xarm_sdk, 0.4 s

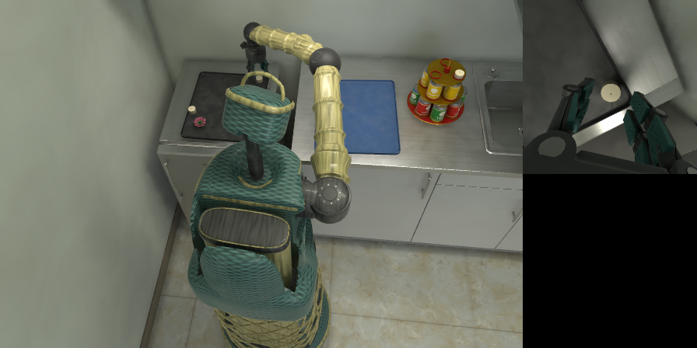R 878 209 11, 0 -1 -100, 72 -69 1, 56. Base. Camera -691 -262 1602, 52 18 -83, 21 -98 -8
arm.set_servo_cartesian([878.1, 209.4, 10.8, 179.5, 0.2, 46.2])
arm.set_gripper_position(422)
base.move(0.0, 0.0, 0.0)

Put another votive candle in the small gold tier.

arm.set_servo_cartesian([878.6, 209.1, -7.1, 179.6, 0.2, 46.2])
